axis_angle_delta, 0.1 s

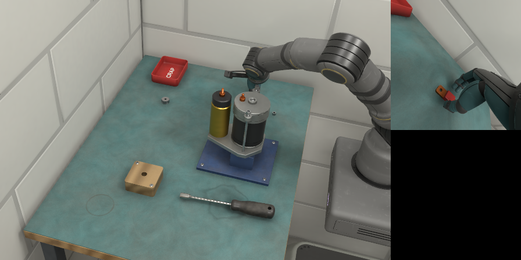R 434 -217 21, -1 -1 -100, -1 -100 1, 30, tips 13 18 105, 17 61 105, 4 61 105. Base. Camera 320 977 901, 18 -73 -66, -96 -27 4

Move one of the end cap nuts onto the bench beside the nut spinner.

position: 0.0 0.0 1.0; gripper: 3.0; thumb: 0.0 0.0 0.0; index: 0.0 0.0 0.0; middle: 0.0 0.0 0.0
base: 0.0 0.0 0.0
